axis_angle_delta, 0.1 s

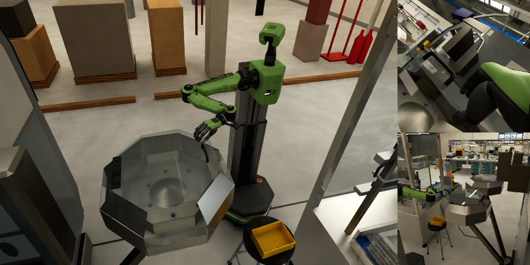R 414 -511 1266, 21 -67 -72, 45 -58 67, 38, tips 16 21 124, 21 73 126, 4 74 126, -12 74 121. Camera 1379 -744 2072, -78 18 -61, 22 97 0

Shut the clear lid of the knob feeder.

position: -0.2 0.5 -0.4; rotation: 0.70 0.43 0.57 0.9; gripper: 3.4; thumb: -0.2 0.4 -0.1; index: 0.0 0.0 0.0; middle: 0.0 0.0 0.0; ring: 0.0 0.0 0.0
